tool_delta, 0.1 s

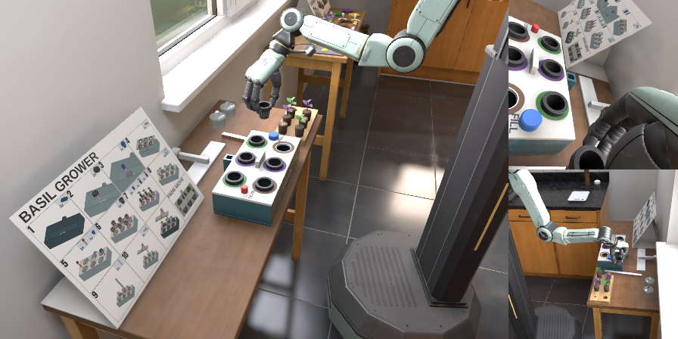R 27 588 1124, -1 100 1, -81 0 -59, 42, tips 19 24 148, 31 84 150, 8 85 150, -13 51 67. Base. Camera 730, 0 60 80, 100 1 0

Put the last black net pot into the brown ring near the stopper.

R547513488500501497485t501510498i500495499m500495499r500500500
